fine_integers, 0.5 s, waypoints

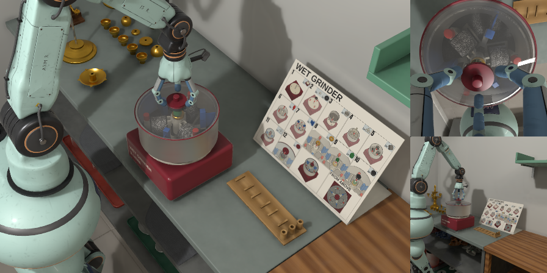R 387 -22 284, 0 1 -100, -64 -77 -1, 61, tips 0 -38 146, 33 19 146, -33 20 147. Base. Camera -258 -1009 1365, 41 55 -73, 80 -60 0
38701,-2179,28388,-29444,10678,48,6057,0,-3820,14642,3326,1907,14630,-3295,1955,14683,0,0,0

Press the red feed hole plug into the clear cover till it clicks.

37380,-2021,33407,-29445,10679,49,5994,0,-3750,14638,3341,1908,14659,-3246,1943,14675,-1,2,0
